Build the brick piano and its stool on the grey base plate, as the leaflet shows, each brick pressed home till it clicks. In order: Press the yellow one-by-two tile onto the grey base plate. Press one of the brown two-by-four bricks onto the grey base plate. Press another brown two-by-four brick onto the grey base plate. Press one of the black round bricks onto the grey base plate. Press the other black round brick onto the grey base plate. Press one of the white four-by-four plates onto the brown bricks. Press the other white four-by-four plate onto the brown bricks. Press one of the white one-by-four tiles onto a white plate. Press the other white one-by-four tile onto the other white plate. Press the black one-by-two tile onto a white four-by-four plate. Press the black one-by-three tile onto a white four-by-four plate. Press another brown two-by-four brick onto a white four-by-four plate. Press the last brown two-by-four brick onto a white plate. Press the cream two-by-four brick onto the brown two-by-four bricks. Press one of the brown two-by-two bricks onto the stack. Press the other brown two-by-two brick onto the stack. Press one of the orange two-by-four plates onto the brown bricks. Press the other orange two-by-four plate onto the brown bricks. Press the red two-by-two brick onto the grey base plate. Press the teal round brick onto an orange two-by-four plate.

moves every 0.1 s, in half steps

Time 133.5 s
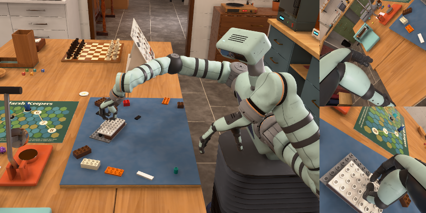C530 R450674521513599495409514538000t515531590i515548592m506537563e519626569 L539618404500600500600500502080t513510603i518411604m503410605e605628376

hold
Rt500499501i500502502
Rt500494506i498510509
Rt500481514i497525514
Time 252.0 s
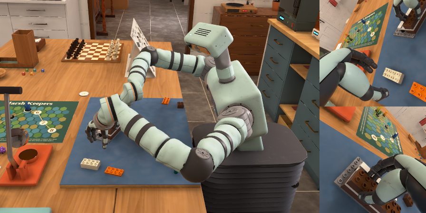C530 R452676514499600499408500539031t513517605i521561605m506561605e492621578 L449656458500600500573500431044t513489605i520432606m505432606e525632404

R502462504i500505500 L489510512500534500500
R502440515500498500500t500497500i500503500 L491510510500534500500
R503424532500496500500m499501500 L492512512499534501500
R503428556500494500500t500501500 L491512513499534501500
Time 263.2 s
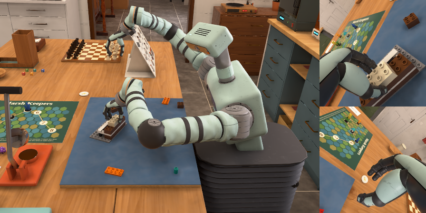C530 R452621586500600500401500516039t513513605i521565605m505565605e520608634 L455673522501600501591500459032t513484605i520439605m505439605e497632439

R502468528501500499500 L503460503i500493500
R502482515 L500446518500506500500t500504500
L497440540500512500500
R503496500 L492454566500516500500
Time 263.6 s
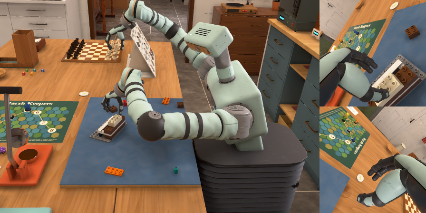C530 R452617591501600500401501516039t513513605i521565605m505565605e521607635 L455664525501600501590499456045t513490604i520433605m505432605e496627443

L488470586500520503500t500499500
R501498499 L486484594500524503500
L486494597500524503500
L487504596500524503500
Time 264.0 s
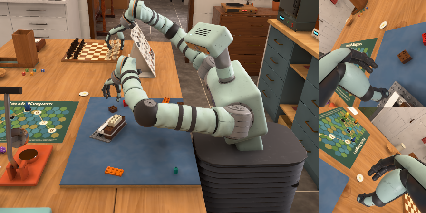C530 R452617591501600500401500516039t513513605i521565605m505565605e521607635 L451658547501600500580499440044t513489604i520432605m505432605e492627463

L488512594500524503500
L489528587500522503500
L490548571502518504500
L495564539503510503500
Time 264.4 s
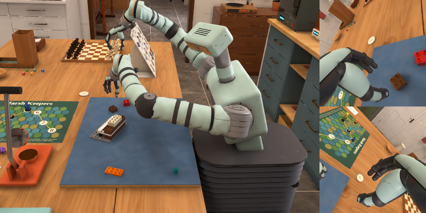C530 R452617591500600500401500516039t513513605i521565605m505565605e521607635 L448665566501600499569499428044t513489604i520432605m505432605e493633482

L501570511501504501500
L501560499
L503542497
L504520498
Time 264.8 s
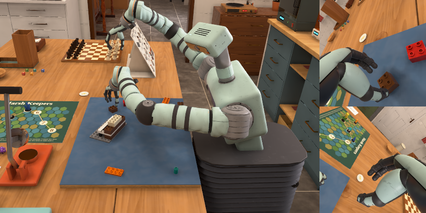C530 R452617591501600500401500516039t513513605i521565605m505565605e521607635 L448677568500600499568499426044t513489604i520432605m505432605e493641483

Le500500500
hold
hold
hold
hold
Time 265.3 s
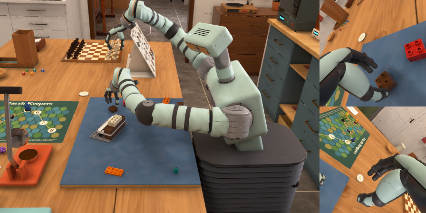C530 R452617591501600500401500516039t513513605i521565605m505565605e521607635 L448679568500600500568500426044t513489604i520432605m505432605e493640482

R503496497
R502496494
hold
hold
hold
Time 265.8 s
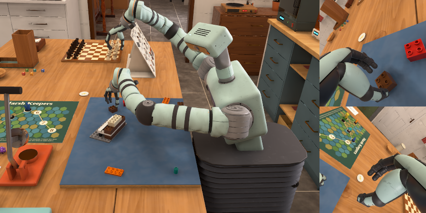C530 R452617590501600500401500516039t513513605i521565605m505565605e520607634 L448679568500600500568500426044t513489604i520432605m505432605e493640482

L503512497
L501526496501500501500
L501526496
L501522496
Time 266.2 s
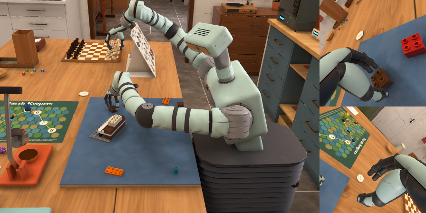C530 R452617590501600500401501516039t513513605i521565605m505565605e520607634 L448684567500600500568500426044t513489604i520432605m505432605e493643482

hold
hold
hold
L503498497
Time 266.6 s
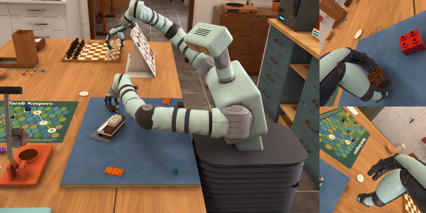C530 R452617590500600500401500516039t513513605i521565605m505565605e520607634 L448686567500600500568500426044t513489604i520432605m505432605e493644482

Lt500497500i500503500m500503500
Lt500495500i500505500m500505500
Li500505500
Lt500496500i500505500m501505500
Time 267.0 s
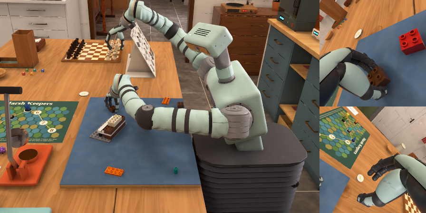C530 R452617590501600500401500516039t513513605i521565605m505565605e520607634 L448686567500600500568500426035t513485604i520437605m505437605e493644482

Lt500496500i500505500m501505500
Lt500496500i500505500m500505500
Lt500496500i500505500m500505500
Lt499500500i500501500m500501500
Lt500492499i499504499m500503499
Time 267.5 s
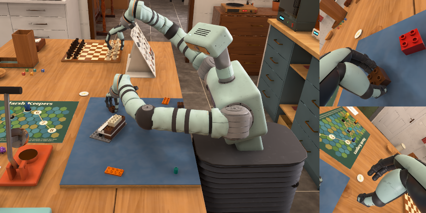C530 R452617590501600500401500516039t513513605i521565605m505565605e520607634 L448686567500600500568500426029t513483605i520441606m506441606e493644482

Lt501484496i499507498m499506497
L503492500t502479494i499510497m499509496
L503474500
L503452497t502480494i499511497m500510497
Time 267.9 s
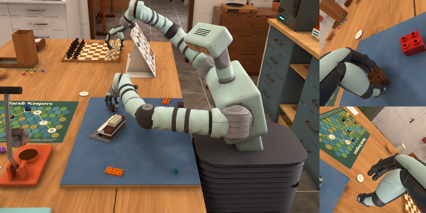C530 R452617590501600500401501516039t513513605i521565605m505565605e520607634 L448684568500600500568500426026t513481604i520442605m505442605e493643482

L503426497
L505408494500498500500
L513408477500492500500
L519420455500484500500
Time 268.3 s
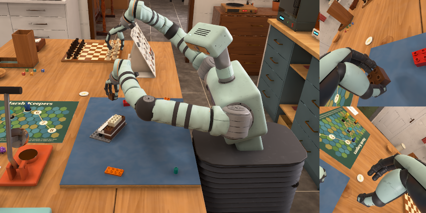C530 R452617590501600500401500516039t513513605i521565605m505565605e520607634 L449666565499600500570501428026t513481604i521442605m506442605e493633480

L527448428500476500500
L536474406500468500500e499466411
L540494399500464497500
L538508400500464497500
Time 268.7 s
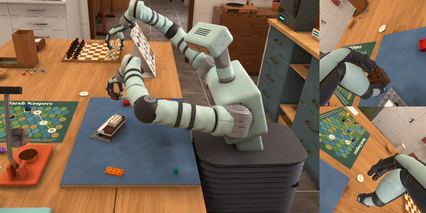C530 R452617590501600500401500516039t513513605i521565605m505565605e521607634 L455659547499600501584502446026t513481604i521442605m506442605e493625461

L531528417499470499500
L524542441497478497500
L514546467
L505538488499496499500
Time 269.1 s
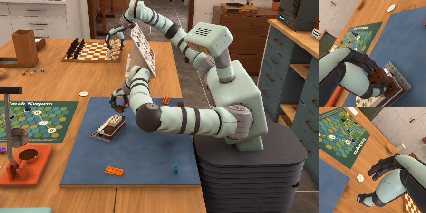C530 R452617590501600500401501516039t513513605i521565605m505565605e521607635 L460667534499600500592501460026t513481604i521442605m506442605e494626450

L503520497
L503504500
hold
hold
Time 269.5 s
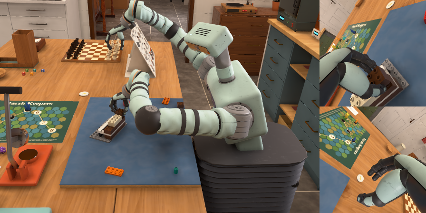C530 R452617590501600500401500516039t513513605i521565605m505565605e521607635 L460670534499600500592500461026t513481604i521442605m506442605e494627450

L502502494
L501506490
L502504491503498500500
L502502494
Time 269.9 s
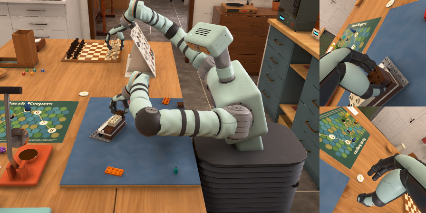C530 R452617590501600500401501516039t513513605i521565605m505565605e521607635 L460672533500600501592501462026t513481604i521442605m506442605e494628449

L501500496500500500500
hold
L501500499
hold
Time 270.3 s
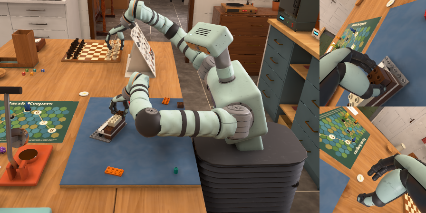C530 R452617590500600500401500516039t513513605i521565605m505565605e521607635 L460672532500600501592501462026t513481604i521442605m506442605e494629449

L501500499
L501502499
L501506499
L501510499
L501512499
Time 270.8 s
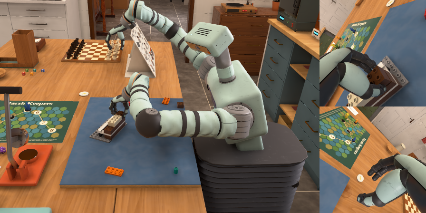C530 R452617590500600500401500516039t513513605i521565605m505565605e521607635 L460673532499600501592501462026t513481604i521442605m506442605e494629449

L501512499
L501510499
hold
L503504497
L503502497
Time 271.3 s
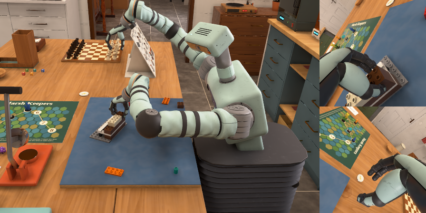C530 R452617590501600500401500516039t513513605i521565605m505565605e520607634 L460673532499600501592501462026t513481604i521442605m506442605e494630449

L501502499
hold
hold
hold
L504500498t502484496i498508498m500507498
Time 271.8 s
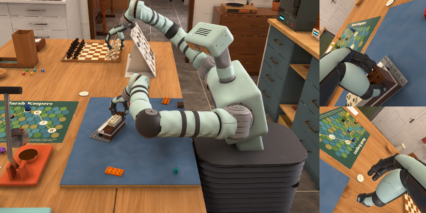C530 R452617590500600500401500516039t513513605i521565605m505565605e520607634 L460673532499600501592501462026t513481604i521443605m506442605e494630449

Lt501495499i499503499m500502499
L501498499t500501500i500499500m500499500
Lt500501500
L504496498t500501500i501498500m500498500
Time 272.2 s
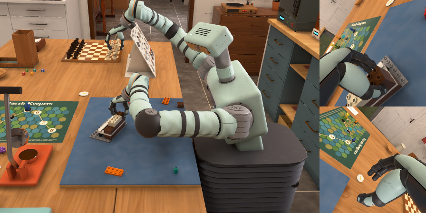C530 R452617590501600500401500516039t513513605i521565605m505565605e521607635 L460673532500600501592501462030t513483604i520441605m506441605e494629449

L504492498t500502500i500498500m500498500
L501476499t500506500i500494500m500494500
L506458500i500493500m500493500
L523448513500510500500i500494500
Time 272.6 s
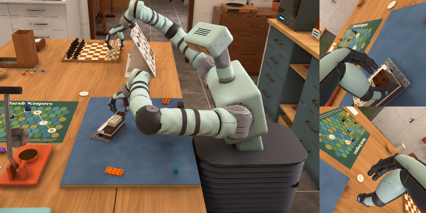C530 R452617590501600500401500516039t513513605i521565605m505565605e521607635 L461667533500600501592501461041t513488604i521435605m506434605e494626449

L543444527500520500500
L560458538500528500500i499499500
L571472544500534500500
L574482547500536500500
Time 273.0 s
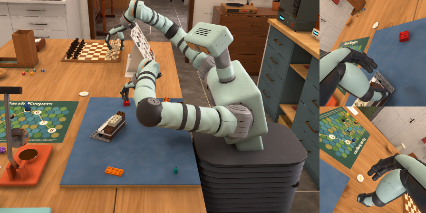C530 R452617590501600500401500516039t513513605i521565605m505565605e521607635 L474659542499600500580501441044t513489604i520433605m506433605e495622452

L575488548500536500500
L575490548500536500500
L575492548501536499500
L576494547501536499500
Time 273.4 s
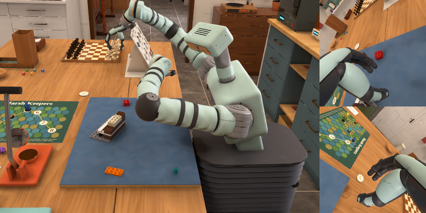C530 R452617590501600500401500516039t513513605i521565605m505565605e521607635 L489658552499600500564501423044t513489604i520433605m506433605e493621460

L576498547500536500500
L575498548500536500500
L575500548501536499500
L576502547501534499500
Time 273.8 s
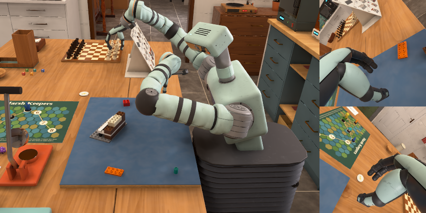C530 R452617590501600500401500516039t513513605i521565605m505565605e520607634 L508659564499600500537500407044t513489604i520433605m506433605e493622471

L576504547501534499500
L575506548500536500500
L574510547500536500500
L574520547501536499500e508542560
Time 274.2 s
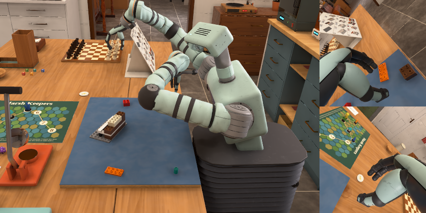C530 R452617590501600500401500516039t513513605i521565605m505565605e520607634 L524661575500600500510500401044t513489604i520433605m506433605e495625484

L569534543501532499500
L542556524501520499500
L516570506
L504562498
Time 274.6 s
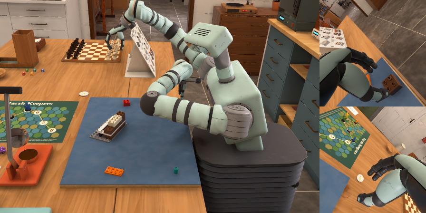C530 R452617590501600500401500516039t513513605i521565605m505565605e520607634 L532674580500600500498500400044t513489604i520433605m506433605e496636493

L503544497
L503522497
L501504499
hold
hold
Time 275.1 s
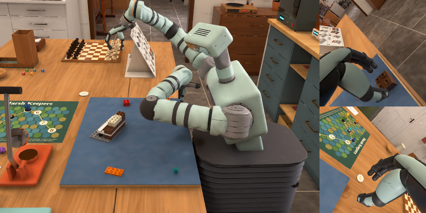C530 R452617590500600500401500516039t513513605i521565605m505565605e520607634 L532679580500600500498500400044t513489604i520433605m506433605e496641492

L501510499
L501526499
L500528497500500503500
L501522499
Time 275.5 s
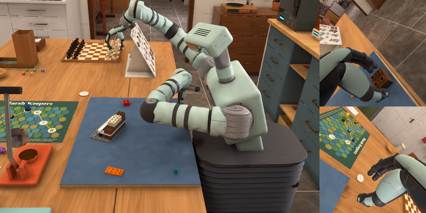C530 R452617590501600500401501516039t513513605i521565605m505565605e520607634 L531683580500600500498500400044t513489604i520433605m506433605e496644492

L503510500
hold
L501498499
hold
Lt500497500i500502500m500502500
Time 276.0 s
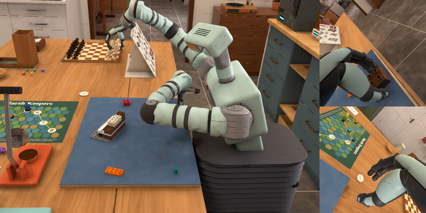C530 R452617590501600500401500516039t513513605i521565605m505565605e520607634 L531686581499600500498500400044t513489604i520433605m506433605e496645492

Lt500495500i500505500m500505500
Lt500495500
Lt500495500i500505500m500505500
Li500504500m500505500
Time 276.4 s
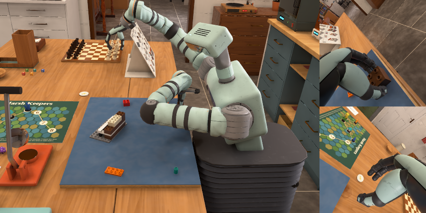C530 R452617590501600500401500516039t513513605i521565605m505565605e520607634 L531686581499600500498500400033t513484604i520438605m506438605e496645492

Lt500497500i500504500
Lt500497500i500504500m500504500
Lt500501500i500504500m499500500
Lt500497500i500501500m500501500
Lt501489498i500504499m500505499
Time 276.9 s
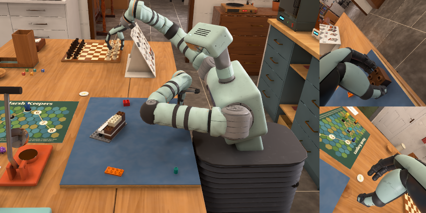C530 R452617590501600500401500516039t513513605i521565605m505565605e520607634 L531686581499600500498500400030t513484604i520442605m505441605e496645492

Lt501480495i499507498m500508497
Lt501480495i499509498m499509497
L503494497t501480494i499510497m499510496
L503476497
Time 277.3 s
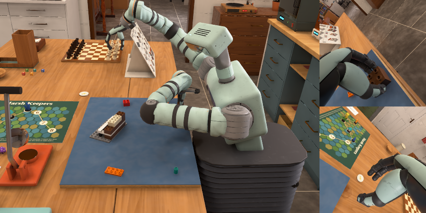C530 R452617590501600500401501516039t513513605i521565605m505565605e520607634 L531685580499600500498500400026t513481604i520442605m505442605e496645492

L501452499
L501426499t502480495m500510497
L498408496e500448497
L483410483500492500500
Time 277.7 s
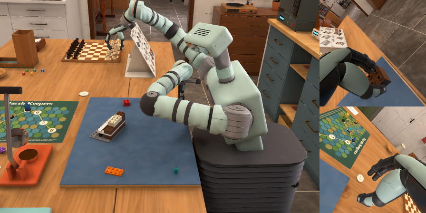C530 R452617590501600500401500516039t513513605i521565605m505565605e520607634 L531671580499600500498500400026t513481604i520442605m506442605e496635492

L467424465501484499500
L446448446501476499500
L430470435500470500500
L422482431499468501500
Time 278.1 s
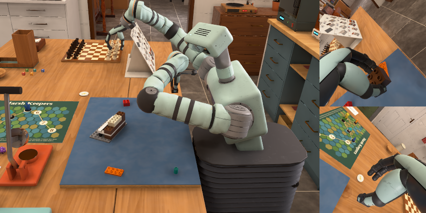C530 R452617590501600500401500516039t513513605i521565605m505565605e520607634 L519659570500600501515501401026t513481604i520442605m506442605e493626479

L421486429497466500500
L422490428499466499500
L422492428500466500500
L422494428499466501500e504506426
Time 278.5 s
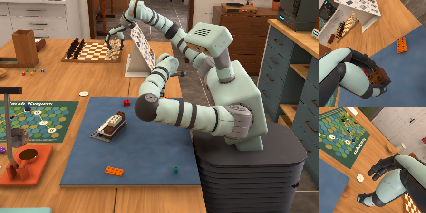C530 R452617590500600500401500516039t513513605i521565605m505565605e520607634 L501657554500600501540501408026t513481604i520442605m506442605e493624461

L421496429499466501500
L421498429499466501500
L422500428500464500500
L422500428500466500500
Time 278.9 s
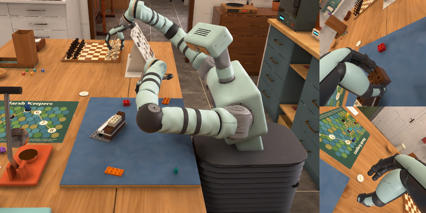C530 R452617590501600500401500516039t513513605i521565605m505565605e520607635 L483657538500600501563501422026t513481604i520442605m506442605e495624446

L422502428497466500500
L422504428497466500500
L422506431499466501500
L422510431500466503500
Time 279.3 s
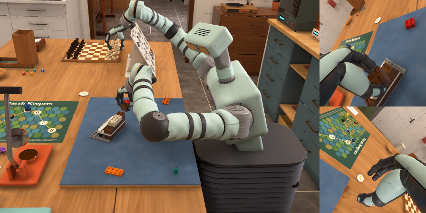C530 R452617590500600500401500516039t513513605i521565605m505565605e520607635 L465658523500600500581500441026t513481604i520442605m506442605e499625436

L427516432499468501500t503480494
L439528443500474500500
L454540459500480500500
L476542479499488501500
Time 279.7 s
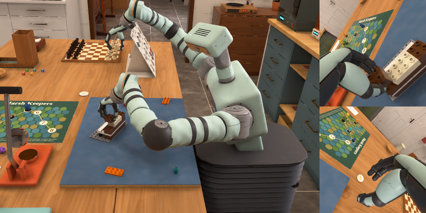C530 R452617590501600500401500516039t513513605i521565605m505565605e520607635 L451665510501600501591500459026t514481604i520442605m506442605e500629431

L495534493
L503518500
hold
hold
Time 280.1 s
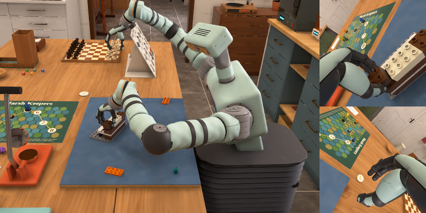C530 R452617590500600500401500516039t513513605i521565605m505565605e520607635 L450670509500600500592500461026t514481604i520442605m506442605e500632431

hold
L506502502499502501500
L507504504496504502500
L506504502
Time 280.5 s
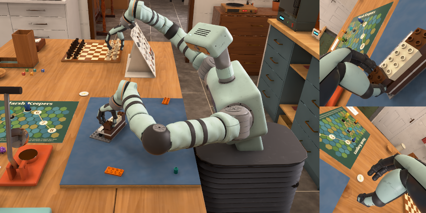C530 R452617590501600500401501516039t513513605i521565605m505565605e520607635 L451671510499600498591500459026t514481604i520442605m506442605e500632431

L503502503
hold
L503498500
L503500500
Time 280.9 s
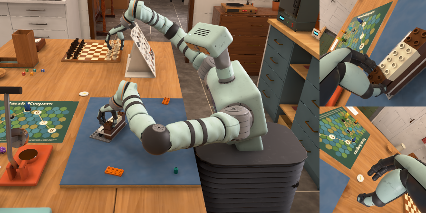C530 R452617590501600500401500516039t513513605i521565605m505565605e520607634 L451672510499600498591500459026t514481604i520442605m506442605e500633432

hold
L503500500
L503502500
L501506499
L501508499
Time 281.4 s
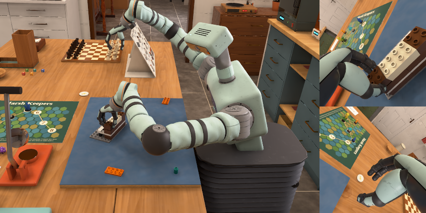C530 R452617590500600500401500516039t513513605i521565605m505565605e520607634 L451672510499600498591500459026t514481604i520442605m506442605e500633432

L501512499
L501514499
hold
hold
L503504500
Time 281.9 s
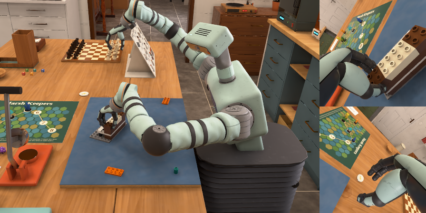C530 R452617590500600500401500516039t513513605i521565605m505565605e520607634 L451673510499600498591500459026t514481604i520442605m506442605e500634432

L503502500
L501500499
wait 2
Lt500490498i499505499m500505499
L503500500t499500500i500501500m500501500
L503498500t500501500i500499500m500499500
